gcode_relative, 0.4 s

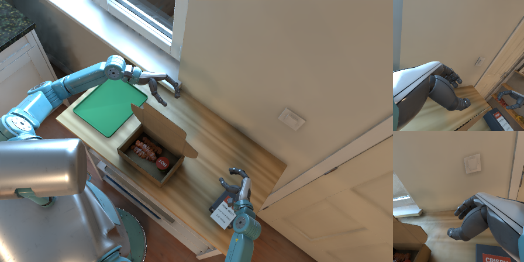R 525 -204 225, -1 82 -57, 100 1 0, 36, tips 15 21 124, 21 72 126, 4 72 125. L 522 134 325, 0 -91 -42, -100 0 1, 43, tips 15 -18 125, 21 -76 125, 4 -75 125. Base. Camera 111 -280 1318, 36 23 -90, 75 -65 13

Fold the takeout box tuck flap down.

M100 (base) -11.7 -1.1 3.9
